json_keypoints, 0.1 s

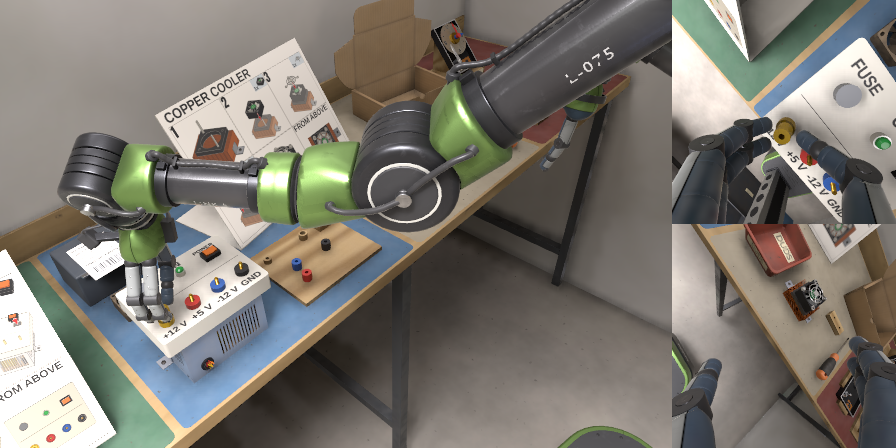R 491 -79 172, 57 14 -81, 80 -30 51, 126, tips 0 -75 146, 12 74 147, -12 74 147. L 531 658 149, -18 13 -97, 79 -57 -22, 24, tips 0 21 145, 12 -20 147, -12 -20 147. Base. Camera -64 722 703, 66 -41 -63, -57 -82 -7
{"right": {"points": [422.6, -96.4, 269.4, 432.3, -57.1, 134.9, 549.7, -101.1, 209.8], "thumb": [0.0, -74.9, 145.6], "index": [11.5, 73.7, 146.7], "middle": [-11.5, 73.7, 146.7]}, "left": {"points": [552.6, 642.1, 266.5, 548.2, 644.8, 144.5, 513.3, 670.3, 154.4], "thumb": [0.0, 21.3, 145.4], "index": [11.5, -20.4, 146.8], "middle": [-11.5, -19.9, 146.8]}, "base": [0.0, 0.0, 0.000]}

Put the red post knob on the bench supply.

{"right": {"points": [422.6, -96.4, 269.5, 432.2, -57.1, 135.0, 549.7, -101.0, 209.9], "index": [11.5, 73.6, 146.8], "middle": [-11.5, 73.6, 146.8]}, "left": {"points": [553.6, 627.9, 282.1, 549.9, 631.0, 160.2, 514.8, 656.1, 169.9], "thumb": [0.0, 21.9, 145.9], "index": [11.5, -20.2, 146.8], "middle": [-11.5, -20.3, 147.2]}, "base": [0.0, 0.0, -0.001]}
